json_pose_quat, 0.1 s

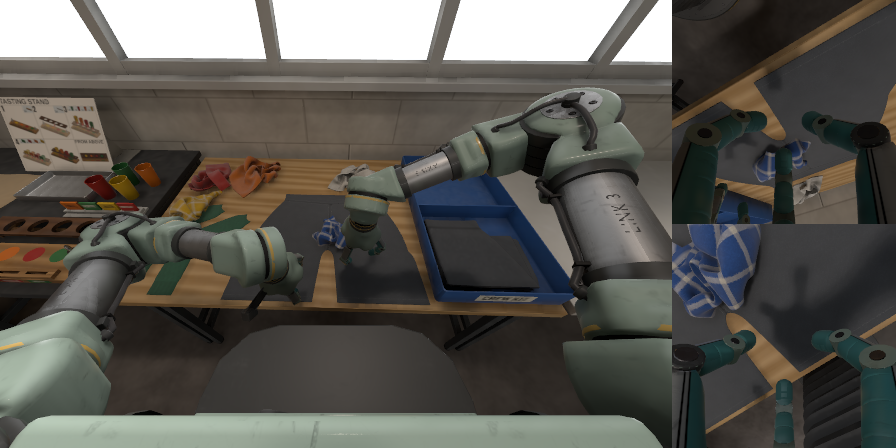R 457 -59 952, 19 -1 -98, -93 -33 -18, 59, tips 0 -38 147, 32 19 146, -32 19 147. L 360 115 956, 31 0 -95, 0 100 0, 39, tips 0 28 147, 23 -13 147, -24 -14 147. Base. Head 0 49. Camera 105 0 1462, 66 0 -75, 0 -100 0
{"right": {"position": [0.457, -0.059, 0.952], "rotation": [0.053, -0.811, 0.578, -0.080], "gripper": 0.059, "thumb": [0.000, -0.038, 0.147], "index": [0.032, 0.019, 0.146], "middle": [-0.032, 0.019, 0.147]}, "left": {"position": [0.360, 0.115, 0.956], "rotation": [0.156, 0.002, 0.988, -0.001], "gripper": 0.039, "thumb": [0.000, 0.028, 0.147], "index": [0.023, -0.013, 0.147], "middle": [-0.024, -0.014, 0.147]}, "base": [0.000, 0.000, 0.000], "head": [0.000, 0.849]}

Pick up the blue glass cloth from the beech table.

{"right": {"position": [0.506, -0.041, 0.946], "rotation": [0.035, -0.810, 0.583, -0.047], "thumb": [0.000, -0.037, 0.147]}, "left": {"gripper": 0.038, "thumb": [0.000, 0.028, 0.146], "index": [0.024, -0.014, 0.147], "middle": [-0.023, -0.014, 0.147]}}
